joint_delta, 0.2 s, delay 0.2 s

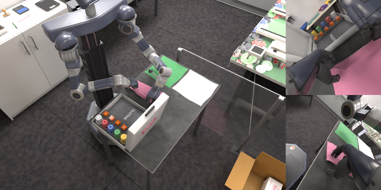R joints 31 13 -78 104 42 -81 -48, 265 75 23, 0 2 -100, -18 98 2, 49, tips 15 15 124, 24 79 125, 6 79 125, -10 40 66, -22 39 60. L joints 50 30 -64 89 61 -83 -61, 441 122 24, 0 -1 -100, -18 98 -1, 49, tips 14 -15 124, 24 -79 125, 7 -80 125, -10 -41 66, -21 -39 60. Torso joints 596. Base. Camera 1118 -474 1284, -48 37 -80, 63 78 -2

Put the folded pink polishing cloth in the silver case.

R512488493489493506483500t500500500i500500500m500500500r500500500l500500500 L502494498490496507488501t500500500i500499500m500500500r500500500l501500499 B500500500
